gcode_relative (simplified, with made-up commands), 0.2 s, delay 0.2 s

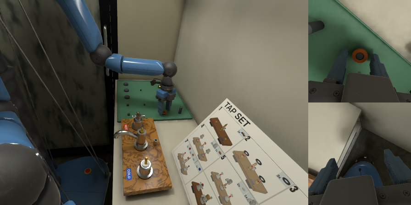R 344 -463 132, 18 -16 -97, -68 -73 0, 94. L 558 147 32, 5 -6 -100, -79 -62 0, 46. Base. Camera 433 -507 511, 8 83 -56, 99 -2 11

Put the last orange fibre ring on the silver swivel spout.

T2 G91 G1 X-0.3 Y-0.6 Z-0.3 A0.0 B0.1 C0.3 S23.0
